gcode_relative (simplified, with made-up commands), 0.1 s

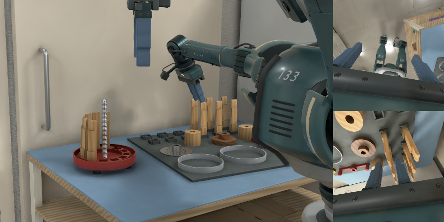R 144 -803 158, -40 -15 -90, 36 -93 0, 29. L 397 125 415, 0 0 -100, 0 -100 0, 110. Base. Camera 439 963 508, -10 -97 -22, -100 10 2

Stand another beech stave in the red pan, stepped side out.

T1 G91 G1 X-3.0 Y-1.6 Z-4.0
